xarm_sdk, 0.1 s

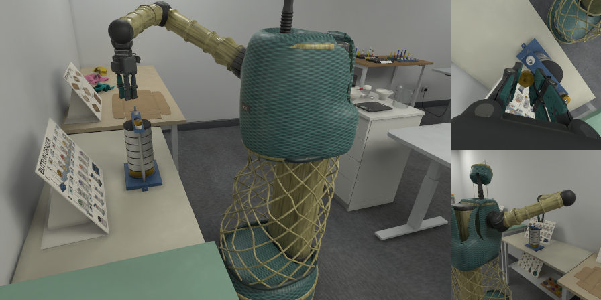R 607 -228 336, 0 0 -100, -38 92 0, 25. Base. Camera 812 995 698, -42 -79 -45, -89 45 4
arm.set_servo_cartesian([607.2, -228.1, 336.2, 179.8, -0.1, -157.5])
arm.set_gripper_position(188)
base.move(0.0, 0.0, 0.0)

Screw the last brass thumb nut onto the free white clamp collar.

arm.set_servo_cartesian([599.2, -223.1, 332.4, 179.7, -0.2, -146.4])
arm.set_gripper_position(2)
